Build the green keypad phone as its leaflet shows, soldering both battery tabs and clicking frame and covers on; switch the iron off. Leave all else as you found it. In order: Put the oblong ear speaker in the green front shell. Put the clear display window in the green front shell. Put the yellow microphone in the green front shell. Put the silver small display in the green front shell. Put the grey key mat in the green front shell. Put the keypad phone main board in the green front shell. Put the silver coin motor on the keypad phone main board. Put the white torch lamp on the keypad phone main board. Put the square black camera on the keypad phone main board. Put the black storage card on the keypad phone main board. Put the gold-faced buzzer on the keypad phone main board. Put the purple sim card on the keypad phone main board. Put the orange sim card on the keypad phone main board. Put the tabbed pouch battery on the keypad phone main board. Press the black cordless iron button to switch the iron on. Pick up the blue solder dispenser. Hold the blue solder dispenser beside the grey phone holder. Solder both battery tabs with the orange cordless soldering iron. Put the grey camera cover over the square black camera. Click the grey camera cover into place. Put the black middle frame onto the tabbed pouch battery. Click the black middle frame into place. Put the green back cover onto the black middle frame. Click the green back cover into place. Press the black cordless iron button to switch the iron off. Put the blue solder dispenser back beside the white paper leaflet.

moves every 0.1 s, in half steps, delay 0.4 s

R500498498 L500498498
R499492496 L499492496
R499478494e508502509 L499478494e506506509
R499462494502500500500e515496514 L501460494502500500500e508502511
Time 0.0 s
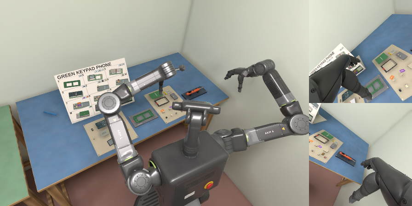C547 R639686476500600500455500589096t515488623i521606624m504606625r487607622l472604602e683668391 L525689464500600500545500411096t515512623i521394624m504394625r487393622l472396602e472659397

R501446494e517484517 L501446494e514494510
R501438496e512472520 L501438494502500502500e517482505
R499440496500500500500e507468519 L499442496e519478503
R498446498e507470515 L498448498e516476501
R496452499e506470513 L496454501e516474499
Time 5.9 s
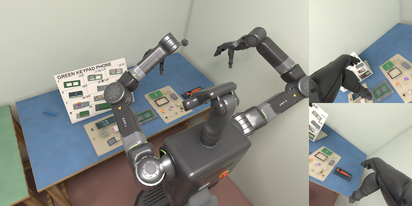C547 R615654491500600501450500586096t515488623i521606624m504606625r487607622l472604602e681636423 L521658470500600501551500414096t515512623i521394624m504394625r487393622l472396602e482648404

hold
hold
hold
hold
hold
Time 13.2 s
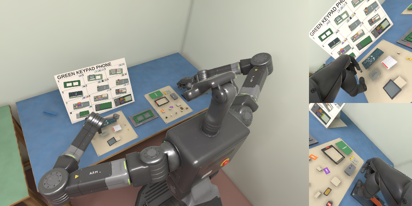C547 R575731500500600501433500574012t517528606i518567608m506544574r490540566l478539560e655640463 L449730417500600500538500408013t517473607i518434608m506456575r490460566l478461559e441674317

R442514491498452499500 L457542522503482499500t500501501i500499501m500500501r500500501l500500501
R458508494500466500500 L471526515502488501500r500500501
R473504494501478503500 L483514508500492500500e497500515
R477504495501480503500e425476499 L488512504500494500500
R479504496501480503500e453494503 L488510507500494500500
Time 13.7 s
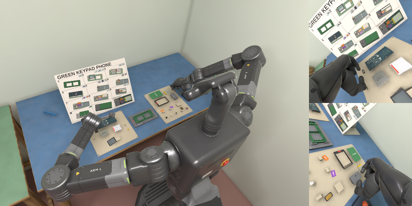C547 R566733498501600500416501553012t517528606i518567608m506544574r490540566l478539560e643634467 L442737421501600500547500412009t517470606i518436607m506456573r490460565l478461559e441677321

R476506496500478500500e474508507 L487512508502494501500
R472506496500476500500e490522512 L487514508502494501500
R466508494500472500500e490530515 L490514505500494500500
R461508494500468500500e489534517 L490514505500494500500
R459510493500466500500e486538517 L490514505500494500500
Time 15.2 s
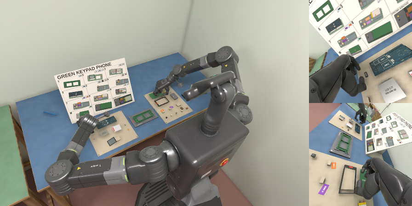C547 R538740495501600501402501479012t517528606i518567608m506544574r490540566l478539560e614642475 L433747426502600501559500420011t517471607i518435608m506456574r490460566l478461560e440681328

hold
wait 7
L509510501502502501500
L514522504
L514526504
L505520503
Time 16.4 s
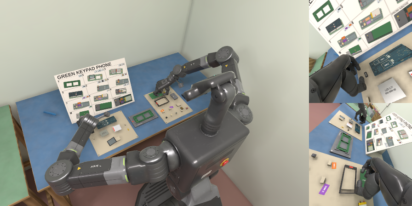C547 R538740495500600501402500480012t517528606i518567608m506544574r490540566l478539560e614642475 L433747426502600501559500420011t517471607i518435608m506456574r490460566l478461560e440681328

hold
L503504499
hold
hold
Lt500495500i500505500
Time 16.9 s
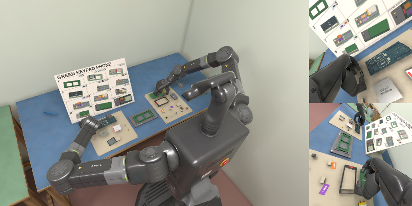C547 R538740495500600501402500480012t517528606i518567608m506544574r490540566l478539560e614642475 L434752426501600502559501419011t517471607i518435608m506456574r490460566l478461560e441683329

hold
Li500505500
Li501505500
Lt500501499i500502499r500500499l501500499
Lt501499498i501503498m500500497r500500497l501500497
hold
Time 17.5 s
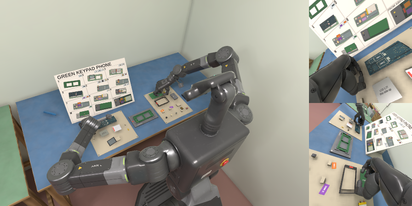C547 R538740494500600501402500480012t517528606i518567608m506544574r490540566l478539560e614642475 L435752426501600502559501419005t517468607i518438608m506457574r490460566l478461560e441684329

L501498498t501496499i501503499m500500497r500500497l500500497
Li500504499m500500497r500500497
Lm500500497l500499498
Lt500497498m500500497r500499498l500499498
L501496498
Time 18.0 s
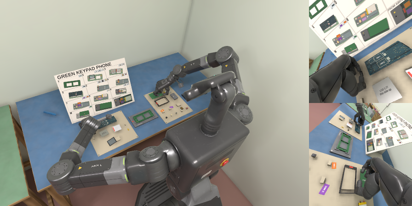C547 R538740495500600501402500480012t517528606i518567608m506544574r490540566l478539560e614642475 L435752426501600502559501419005t518468606i518440608m506456571r490460563l479461557e441684329

L501490498
L503480499m500499499r499499499
L503472499
L503468499
hold
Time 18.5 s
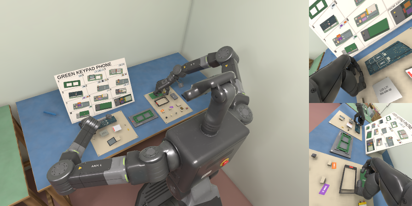C547 R538740495500600501402500480012t517528606i518567608m506544574r490540566l478539560e614642475 L434752426501600502559500419005t518468607i518440608m506456567r490459560l478460554e441684329

L500488500
hold
hold
hold
L520490506
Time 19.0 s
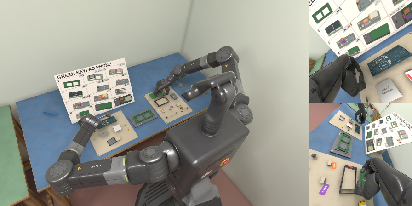C547 R538740494500600501402500480012t517528606i518567608m506544574r490540566l478539560e614642475 L435747426501600502559501419005t518468607i518440609m506455566r490458559l478460554e440682328

L542484513
L571484522
L589490529500502500500
L603496533
L606498535e506522564
L609498535499502502500
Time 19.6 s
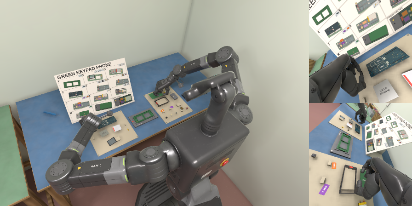C547 R538740494500600501402500480012t517528606i518567608m506544574r490540566l478539560e614642475 L436746427501600502559501419005t518468607i518440609m506455566r490458559l478460554e440682329

L606498535
L609498535500502500500
L609498535
L607498534e529526583
L601500532502502501500
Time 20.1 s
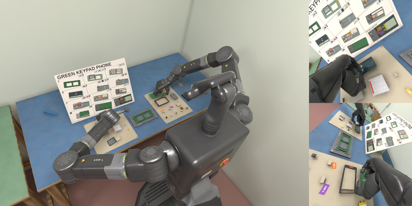C547 R538740495500600501402500480012t517528606i518567608m506544574r490540566l478539560e614642475 L461745435501600502558501418005t518468607i518440609m506455566r490458559l478460554e442687342

L590504530
L576508526
L554516516
L535520508
L515514503
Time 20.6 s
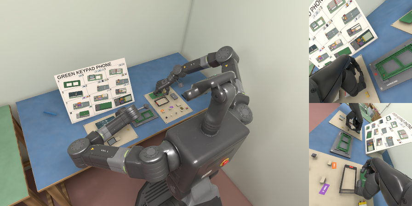C547 R538740495500600501402500480012t517528606i518567608m506544574r490540566l478539560e614642475 L486745443501600502557501418005t518468607i518440609m506455566r490458559l478460554e448694361

hold
Lt499498499i501505497r500500499
hold
hold
hold
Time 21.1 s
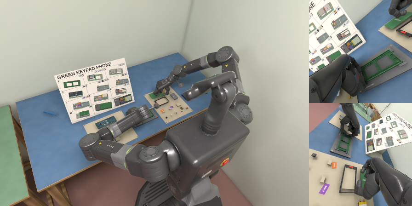C547 R539740495500600501402500480012t517528606i518567608m506544574r490540566l478539560e614642475 L498748448501600502557501418005t518468607i518440609m506455566r490458559l478460554e455700370

hold
L499500497
hold
hold
L499498497
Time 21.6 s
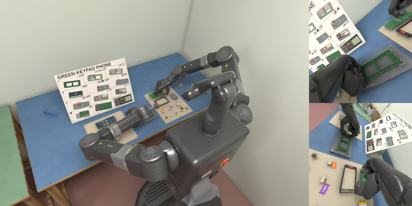C547 R539740495500600501402500480012t517528606i518567608m506544574r490540566l478539560e614642475 L498748448501600502556501417005t517468607i518440608m506455566r490459559l478460554e455700370

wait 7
L500498500506502494500
L499500502509502489500
L498500499508502491500
L498502499
L499502497501500498500
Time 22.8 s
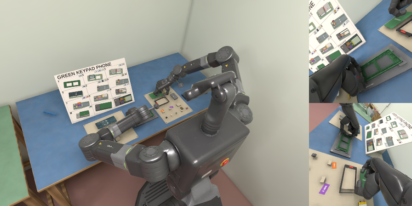C547 R539740495500600501402500480012t517528606i518567608m506544574r490540566l478539560e614642475 L498749448501600503556502417005t517468607i518440608m506455566r490459559l478460554e455700370

L499504497
hold
hold
hold
L501498498
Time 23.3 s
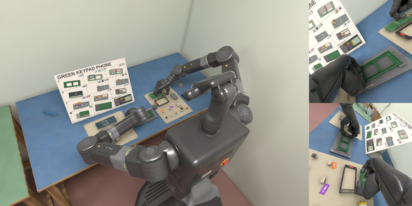C547 R539740495500600501402500480012t517528606i518567608m506544574r490540566l478539560e614642475 L498749448506600507556502417005t517468607i518440608m506455566r490459559l478460554e453701366

L500496500e497492505
hold
L500498500t501497498i501503498
hold
hold
hold
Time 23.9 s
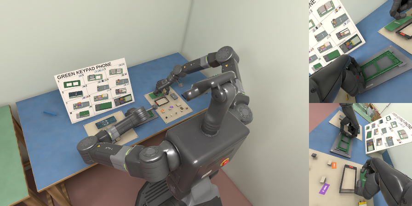C547 R539740495500600501402500480012t517528606i518567608m506544574r490540566l478539560e614642475 L498749448506600507556502417005t517468607i518440608m506455566r490459559l478460554e453701366

Lt500498499i500503499
Lt500499500i500501500
Lt500501500i500499500
L499486497t500502500
L498476496i500498500
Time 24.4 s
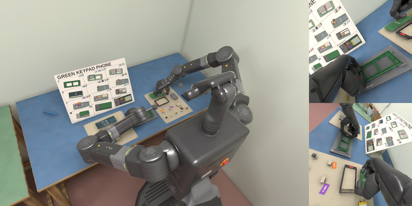C547 R539740495500600501402500480012t517528606i518567608m506544574r490540566l478539560e614642475 L498750448506600507556502417005t518468607i519440608m506455566r490459559l478460554e453700367

L494470494t500500499m500501503r500500502l500500502
L492476490t500499500m500501505r500502503
L493484493t500499500m500500505r500502504
Lm500500504l500500502
Lm500500503r500500502
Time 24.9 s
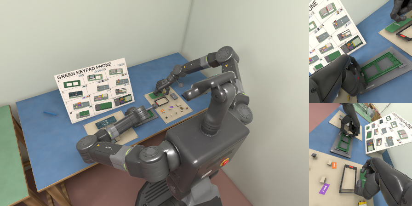C547 R539740495500600501402500480012t517528606i518567608m506544574r490540566l478539560e614642475 L498747448506600507556502417008t518470607i518438608m506456567r490459559l478460554e453699367

Lr500500502
Ll501500501
Lr500500502l501500501
Lr500499501
Lr500499501l500501501
hold
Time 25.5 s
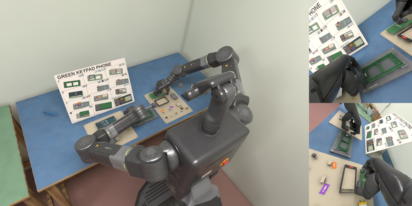C547 R539740495500600501402500480012t517528606i518567608m506544574r490540566l478539560e614642475 L496745447506600507556502417007t518469607i518438608m506456573r490460564l478460557e452698366

hold
L504510500503502492500i499499500l501500501
L508522503506504487500
L506526502506504487500t500501500
L504520500504502491500
L502510501
hold
L501498498
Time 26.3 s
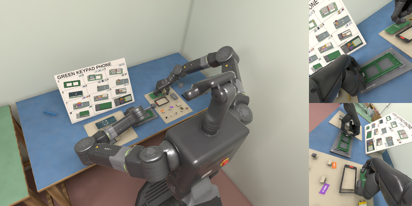C547 R539740495500600501402500480012t517528606i518567608m506544574r490540566l478539560e614642475 L498748448512599508554501416007t518469607i518437608m506456574r490460566l479461560e452699364

L502498494
L503498492
L503498492
hold
hold
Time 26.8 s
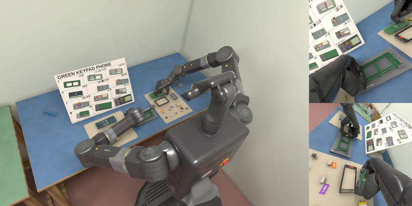C547 R539740495500600501402500480012t517528606i518567608m506544574r490540566l478539560e614642475 L498750448515598509554500416008t518470607i518437608m506456574r490460566l479461560e452701363

hold
L500494500
L500484500
L499474497
L494472494
L491476492
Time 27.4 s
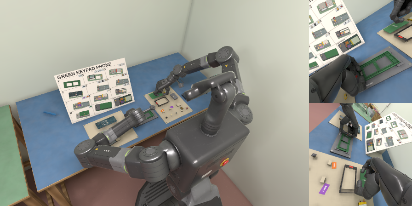C547 R539740495500600501402500480012t517528606i518567608m506544574r490540566l478539560e614642475 L498750447515598509554500416008t518470607i518437608m506456574r490460566l479461560e452701362

L492484495
hold
L499498497
hold
hold
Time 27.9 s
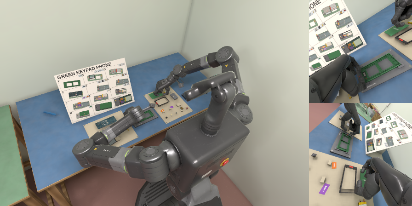C547 R539740495500600501402500480012t517528606i518567608m506544574r490540566l478539560e614642475 L497745447515598509554500416008t518470607i518437608m506456574r490460566l479461560e451699362

L488496482501500498500t499505500i499495500e488488478
L472494463503500495500t499511501i499489500e478482450
L452494438505498492500t499511501i499489499e467478412
L443498423508496488500e467476386
L433500412508496488500t499502499
L431502408508496488500
L429502407507496485500
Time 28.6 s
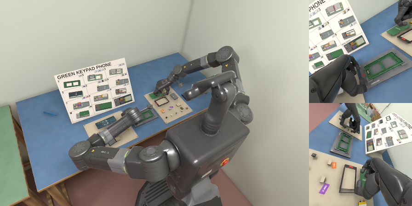C547 R539740495500600501402500480012t517528606i518567608m506544574r490540566l478539560e614642475 L495744444516598510554500416016t517475607i517432608m506456574r490460566l479461560e448697357

L432500410509496487500
L437502417508498488500
L445506426507498490500
L458510444505498492500
L469512459504498493500
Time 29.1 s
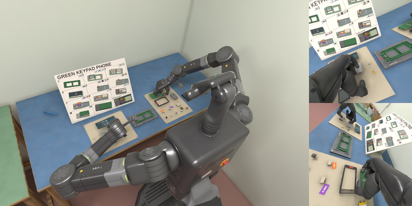C547 R538740494500600501402500480012t517528606i518567608m506544574r490540566l478539560e614642475 L478744422526595517557499418025t516481607i516425607m506456574r490460566l479461560e442689327

L484510477
hold
hold
hold
hold
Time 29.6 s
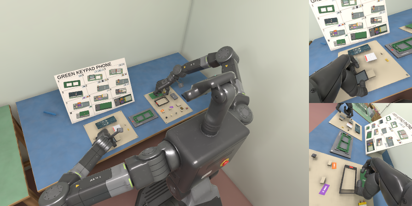C547 R538740494500600501402500480012t517528606i518567608m506544574r490540566l478539560e614642475 L467746409532592522558499419025t516481607i516425607m506456574r490460566l479461560e445677306

hold
L503498499
L504498500
hold
hold
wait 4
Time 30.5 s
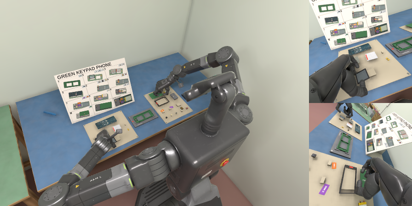C547 R538740494500600501402500480012t517528606i518567608m506544574r490540566l478539560e614642475 L467747408532592522558499419025t516481607i516425607m506456574r490460566l479461560e445676305

hold
hold
L500508500
L501518498
L501522498
L501516498
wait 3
Lt501498500i500502501
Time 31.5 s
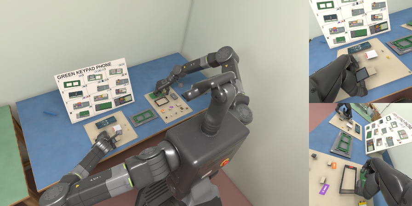C547 R538740494500600501402500480012t517528606i518567608m506544574r490540566l478539560e614642475 L467750408532592522558499419025t516481607i516425607m506456574r490460566l479461560e445677306

Lt501495500i500505501
Lt501496500
Li501505500
Lt500499500i501505500
Lt499502500i500502499
Lt499500499i500503498m500500497r500500497l500500498
Lt500499499i500502498
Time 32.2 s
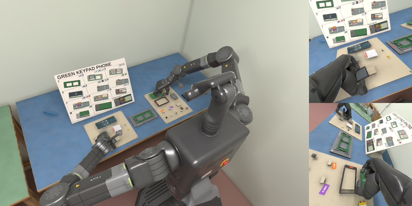C547 R538740494500600501402500480012t517528606i518567608m506544574r490540566l478539560e614642475 L467751408532592522558499419021t517478607i517428608m506456574r490460566l479461560e445678306

Lt501496499i501504499m500500497r500500497l500500497
Lm500500497r500500497
Lm500500497r500500497l501500498
Li500504499m500500497l501499498
L503496499r500499498l500499498
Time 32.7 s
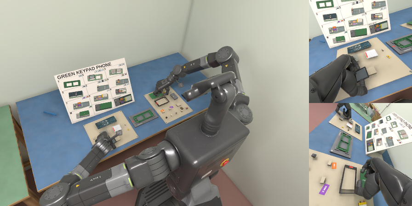C547 R538740494500600501402500480012t517528606i518567608m506544574r490540566l478539560e614642475 L467751408532592522558499419020t516479607i517431607m506456572r490460564l479461558e445678306

L503488499
L502480501
L502474501
L503478499
hold
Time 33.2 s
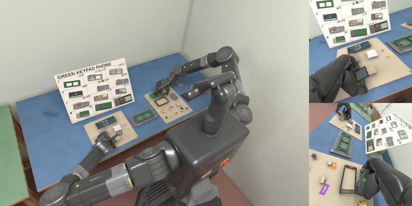C547 R538740494500600501402500480012t517528606i518567608m506544574r490540566l478539560e614642475 L467751407532592522558499419019t517478607i517431608m506456567r490460560l479460555e445678306

hold
hold
L514490516499500502500
L530484534497502505500
L552484560495502508500e484544573
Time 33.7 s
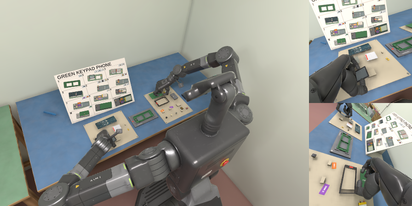C547 R538740494500600501402500480012t517528606i518567608m506544574r490540566l478539560e614642475 L467747407532592522558499419019t517477607i517431608m506456567r490459560l478460554e445676305

L565492573493502510500e484554599
L573496583492502512500
L577496588492502512500
L578496589493502515500
L578496589493502515500
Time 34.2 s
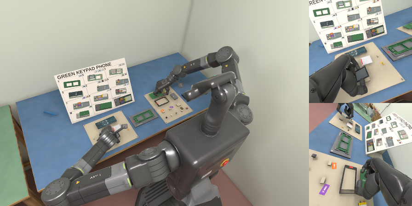C547 R538739494500600501402500480012t517528606i518567608m506544574r490540566l478539560e614642475 L473745415529593520558499418019t517477607i517431608m506456567r490459560l478460554e444680311

L578496586494502513500e532540642
L574496584492502512500
L568500575495502511500
L559504564495502511500
L540514545497502508500
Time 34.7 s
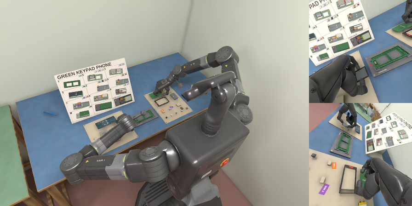C547 R538740495500600501402500480012t517528606i518567608m506544574r490540566l478539560e614642475 L491745436520597513556500417019t517477607i517431608m506456567r490459560l478460554e445695343

L525516528497502505500
L511514512
hold
hold
hold
